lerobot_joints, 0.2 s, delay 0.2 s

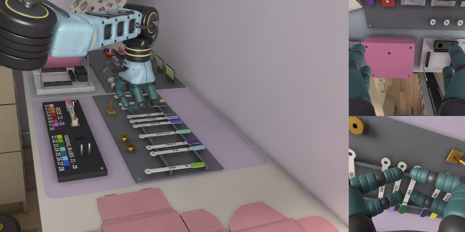R joints 61 45 -70 89 71 -88 -64, 510 -234 817, -1 0 -100, -26 97 0, 7, tips 19 -12 109, 19 12 109, -19 12 109, -19 -12 109. L joints 106 51 -94 94 -79 97 -47, 498 246 1023, 0 0 -100, 0 -100 0, 112, tips 19 66 131, 19 -66 131, -19 -66 131, -19 66 131. Torso joints 662. Base. Camera 243 -1046 1216, 38 82 -43, 92 -38 8
{"right_j1.pos": 61.4, "right_j2.pos": 45.4, "right_j3.pos": -70.4, "right_j4.pos": 89.2, "right_j5.pos": 70.6, "right_j6.pos": -88.3, "right_j7.pos": -64.2, "right_grip.pos": 7, "right_thumb_x.pos": 18.6, "right_thumb_y.pos": -11.9, "right_thumb_z.pos": 109.3, "right_index_x.pos": 18.6, "right_index_y.pos": 11.7, "right_index_z.pos": 108.8, "right_middle_x.pos": -18.6, "right_middle_y.pos": 12.1, "right_middle_z.pos": 109.2, "right_ring_x.pos": -18.6, "right_ring_y.pos": -11.6, "right_ring_z.pos": 108.6, "left_j1.pos": 106.0, "left_j2.pos": 51.3, "left_j3.pos": -94.5, "left_j4.pos": 94.2, "left_j5.pos": -79.5, "left_j6.pos": 97.2, "left_j7.pos": -46.8, "left_grip.pos": 100, "left_thumb_x.pos": 18.6, "left_thumb_y.pos": 66.1, "left_thumb_z.pos": 131.0, "left_index_x.pos": 18.6, "left_index_y.pos": -66.1, "left_index_z.pos": 131.0, "left_middle_x.pos": -18.6, "left_middle_y.pos": -66.1, "left_middle_z.pos": 131.0, "left_ring_x.pos": -18.6, "left_ring_y.pos": 66.1, "left_ring_z.pos": 131.0, "t1.pos": 662.2, "forward.pos": 0.0, "left.pos": 0.0, "turn_left.pos": 0.0}

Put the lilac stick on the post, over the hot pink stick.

{"right_j1.pos": 60.6, "right_j2.pos": 40.8, "right_j3.pos": -69.6, "right_j4.pos": 78.8, "right_j5.pos": 68.1, "right_j6.pos": -85.9, "right_j7.pos": -54.4, "right_grip.pos": 7, "right_thumb_x.pos": 18.6, "right_thumb_y.pos": -11.9, "right_thumb_z.pos": 108.9, "right_index_x.pos": 18.6, "right_index_y.pos": 11.2, "right_index_z.pos": 109.0, "right_middle_x.pos": -18.6, "right_middle_y.pos": 11.7, "right_middle_z.pos": 109.2, "right_ring_x.pos": -18.6, "right_ring_y.pos": -11.9, "right_ring_z.pos": 108.5, "left_j1.pos": 106.0, "left_j2.pos": 51.3, "left_j3.pos": -94.4, "left_j4.pos": 94.3, "left_j5.pos": -79.4, "left_j6.pos": 97.2, "left_j7.pos": -46.8, "left_grip.pos": 100, "left_thumb_x.pos": 18.6, "left_thumb_y.pos": 66.1, "left_thumb_z.pos": 131.0, "left_index_x.pos": 18.6, "left_index_y.pos": -66.1, "left_index_z.pos": 131.0, "left_middle_x.pos": -18.6, "left_middle_y.pos": -66.1, "left_middle_z.pos": 131.0, "left_ring_x.pos": -18.6, "left_ring_y.pos": 66.1, "left_ring_z.pos": 131.0, "t1.pos": 662.2, "forward.pos": 0.0, "left.pos": -0.1, "turn_left.pos": 0.0}
